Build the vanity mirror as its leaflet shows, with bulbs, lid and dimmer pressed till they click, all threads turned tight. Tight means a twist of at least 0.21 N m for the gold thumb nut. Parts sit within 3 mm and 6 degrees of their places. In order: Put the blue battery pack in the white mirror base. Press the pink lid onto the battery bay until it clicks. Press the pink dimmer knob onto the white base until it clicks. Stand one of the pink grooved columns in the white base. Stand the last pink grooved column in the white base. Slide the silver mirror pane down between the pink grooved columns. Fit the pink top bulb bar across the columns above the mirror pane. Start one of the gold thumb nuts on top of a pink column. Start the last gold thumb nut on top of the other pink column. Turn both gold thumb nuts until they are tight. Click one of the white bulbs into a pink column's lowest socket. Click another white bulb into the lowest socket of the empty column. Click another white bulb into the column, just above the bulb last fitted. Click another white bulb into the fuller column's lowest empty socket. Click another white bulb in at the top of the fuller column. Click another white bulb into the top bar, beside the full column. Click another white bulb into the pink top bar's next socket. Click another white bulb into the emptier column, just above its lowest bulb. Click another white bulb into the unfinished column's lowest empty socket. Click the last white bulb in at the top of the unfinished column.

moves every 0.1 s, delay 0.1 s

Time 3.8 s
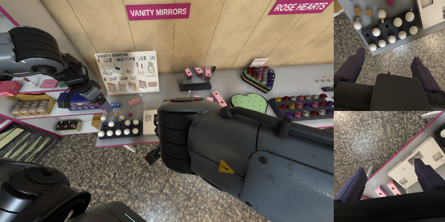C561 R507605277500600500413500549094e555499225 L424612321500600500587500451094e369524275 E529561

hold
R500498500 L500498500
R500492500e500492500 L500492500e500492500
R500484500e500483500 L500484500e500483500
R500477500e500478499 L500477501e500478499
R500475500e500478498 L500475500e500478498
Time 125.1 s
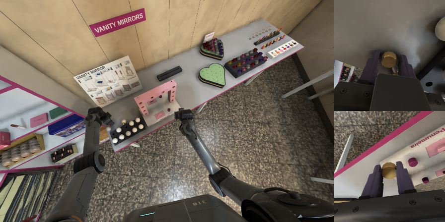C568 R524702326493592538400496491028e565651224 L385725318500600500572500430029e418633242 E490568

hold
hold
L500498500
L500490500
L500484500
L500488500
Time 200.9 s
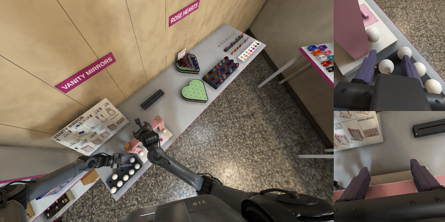C568 R456680294457578544571500570080e548650216 L435726244577564500500500400051e373608215 E490568

hold
hold
L502513499500501501496
L502525499
L503528499
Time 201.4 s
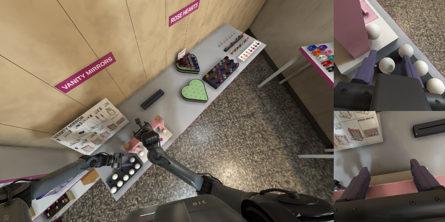C568 R456680294457578544571500570080e548650216 L435731245577564499499500400051e376612217 E490568

L501525498
L501516499
L500508499500500500460
L500503499500500500460
L501501498500500500464
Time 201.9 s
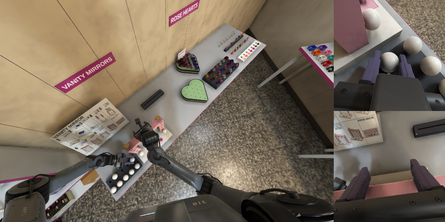C568 R456680294457578544571500570080e548650216 L435738245577564499499500400035e381618219 E490568

hold
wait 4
L501499498
L501488498
L503475498501499501500
L514469497510495502500
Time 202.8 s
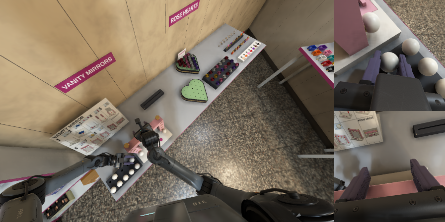C568 R456680294457578544571500570080e548650216 L436733244576565500500501400035e377613217 E490568

L528468496519492503500e478477466
L537469498525490505500e486485467
L541471504528489507500e495497472
L544476509528490509500
L546482515527490510500
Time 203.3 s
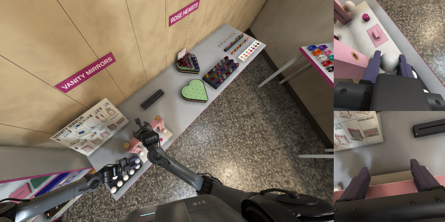C568 R456680294457578544571500570080e548650216 L454717246565564542512545412035e371608202 E490568

L546488520526491512500
L544492523524492514500
L543496527522492515500
L541499530520492515500e550548504
L539502533518493516500e555544508
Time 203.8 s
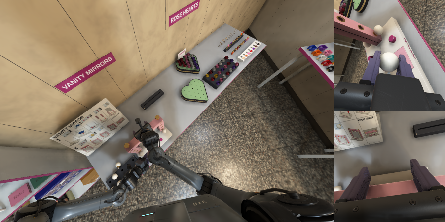C568 R456680294457578544571500570080e548650216 L479713262539550578505583444035e390631201 E490568

L537503536517494517500e558540509
L534504538515494517500e559534510
L531504540512494517500e560527512
L527505542510494517500e559519515
L523504543509494516500e558513517
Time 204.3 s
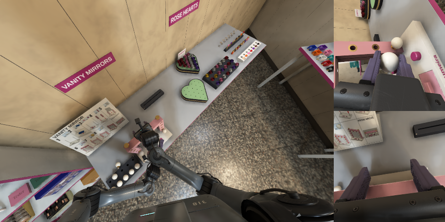C568 R456680294457578544571500570080e548650216 L494715282517539591484592464035e422648207 E490568

L517503543507494514500e551508518
L513502538505495512500e543504517
L507502522502498507500
L503501506
L500501499500500500500
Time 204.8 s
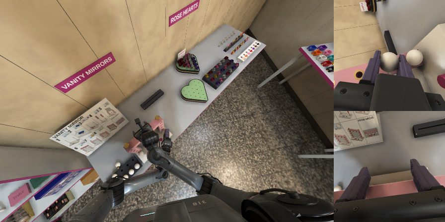C568 R456680294457578544571500570080e548650216 L500716298505533594470590470035e440650214 E490568

hold
hold
L498500502500501500500
L495501505500503500500
L494501507500504500500
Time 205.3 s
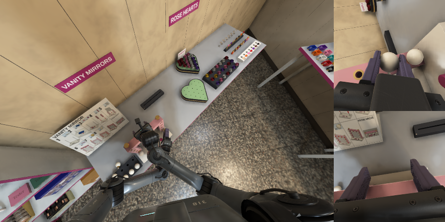C568 R456680294457578544571500570080e548650216 L498716299506533594469591471035e438650215 E490568

L495501505500503500500
L497500503500502500500
hold
hold
hold
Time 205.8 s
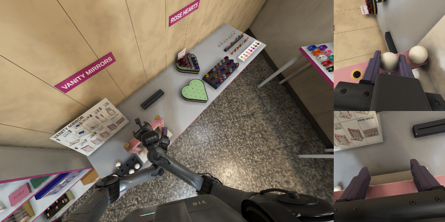C568 R456680294457578544571500570080e548650216 L497716301509533594468591472035e435649216 E490568

hold
L496501505
L490501510
L490500511
L488500512
L488500513
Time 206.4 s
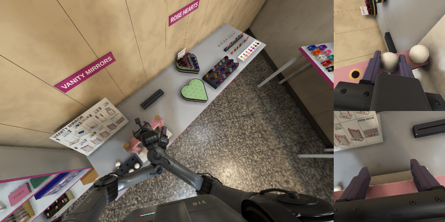C568 R456680295456578544571500570080e548649216 L495716302511533594469591472035e432648217 E490568

L488500512
L492500508
L496500504
L499500501
L502500498
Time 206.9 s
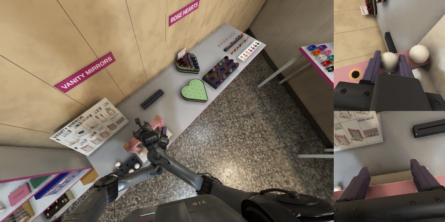C568 R456680294457578544571500570080e548650216 L496716302510533594469591472035e433649216 E490568

hold
L502500498
hold
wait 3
L507501494
L511501489
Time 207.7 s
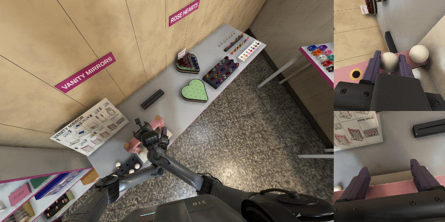C568 R456680294457578544571500570080e548650216 L496716302509533594468591472035e435649216 E490568

L508500491
L503500497
hold
hold
L499501501
